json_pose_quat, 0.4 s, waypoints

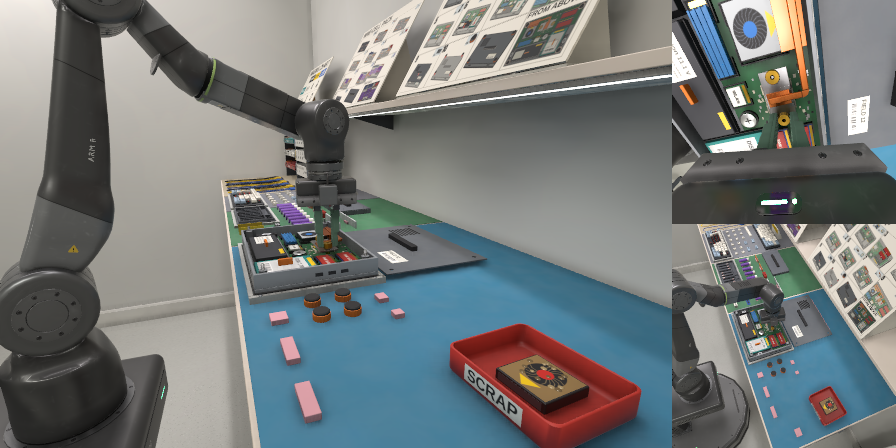R 498 90 49, 0 0 -100, 99 -13 0, 17. Base. Camera 322 -582 256, 27 93 -24, 96 -29 -3
{"arm": {"position": [0.498, 0.090, 0.049], "rotation": [0.002, -0.752, -0.659, -0.001], "gripper": 0.017}, "base": [0.000, 0.000, 0.000]}

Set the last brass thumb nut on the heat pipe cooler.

{"arm": {"position": [0.498, 0.090, 0.048], "rotation": [-0.001, -0.958, -0.286, 0.000], "gripper": 0.012}}
